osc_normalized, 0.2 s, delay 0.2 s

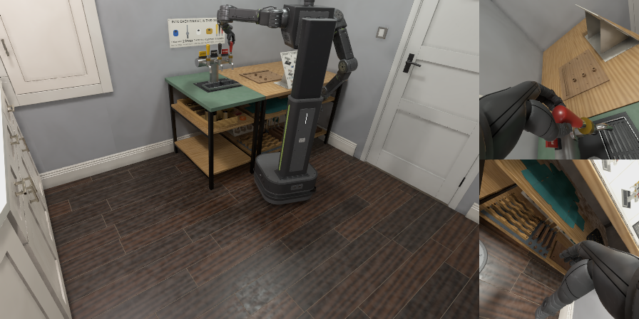R 164 -299 660, -7 -19 -98, 99 13 -10, 81, tips 13 -10 103, 18 89 104, 3 90 105, -11 90 102, -24 88 86. L 574 344 1083, -2 3 -100, -62 79 3, 21, tips 13 -23 105, 20 -57 105, 5 -55 105, -8 -33 51, -17 -33 46. Base. Camera -1683 953 1515, 80 -26 -55, -28 -96 5

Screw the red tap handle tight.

[0.000, 0.000, 0.000, 0.000, 0.000, 0.000, -1.00, 0.000, 0.000, 0.000, 0.000, 0.000, 0.000, 0.000, 0.000, 0.000, 0.000, 0.000, 0.000, 0.000, 0.000, 0.000, 0.001, -0.003, 0.000, -0.009, 0.000, -0.054, 0.84, 0.000, 0.000, 0.000, 0.000, 0.000, 0.000, 0.000, 0.000, 0.000, 0.000, 0.000, 0.000, 0.000, 0.000, 0.000, 0.000, 0.000, 0.000]
